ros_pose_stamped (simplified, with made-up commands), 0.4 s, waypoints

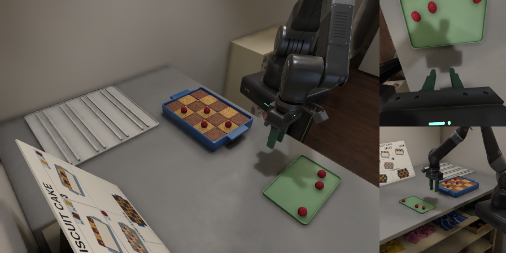R 385 293 928, 0 -1 -100, 98 21 0, 34. Base. Camera 885 628 1419, -40 -66 -64, -87 49 4
pose: {position: {x: 0.3852, y: 0.2928, z: 0.9283}, orientation: {x: 0.627, y: 0.779, z: -0.002, w: 0.002}}
gripper: {position: 0.0342}
base: {forward: 0.0000, left: 0.0000, turn_left: 0.000}

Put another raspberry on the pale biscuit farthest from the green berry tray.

pose: {position: {x: 0.3405, y: 0.4400, z: 0.9014}, orientation: {x: 0.627, y: 0.779, z: 0.000, w: -0.002}}
base: {forward: 0.0001, left: 0.0000, turn_left: 0.000}
